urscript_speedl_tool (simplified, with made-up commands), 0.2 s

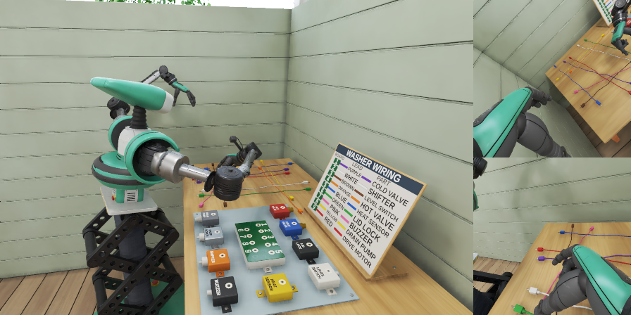R -87 483 1240, -70 71 -11, -15 0 99, 56, tips 15 -3 125, 15 91 126, 7 44 74, -10 40 66, -21 39 60. L -319 214 1648, 0 100 0, -100 0 -1, 96, tips 15 12 123, 21 -106 124, 4 -106 125, -13 -107 122, -28 -104 102. Base. Camera 594, 0 32 95, 100 0 0

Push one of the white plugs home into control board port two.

right: speedl(in_tool([-0.037, -0.001, 0.065, 0.00, 0.00, 0.00]), a=5)
right: rq_move(134)
right: set_thumb([-0.001, 0.013, 0.002])
right: set_index([0.000, -0.036, 0.002])
right: set_middle([0.000, 0.000, 0.000])
right: set_ring([0.000, 0.000, 0.000])
right: set_little([0.000, 0.000, 0.000])
left: speedl(in_tool([0.000, 0.000, 0.000, 0.00, 0.00, 0.00]), a=5)
left: rq_move(0)
left: set_thumb([0.000, 0.000, 0.000])
left: set_index([0.000, 0.000, 0.000])
left: set_middle([0.000, 0.000, 0.000])
left: set_ring([0.000, 0.000, 0.000])
left: set_little([0.000, 0.000, 0.000])
set_base([0.000, 0.000, 0.00])
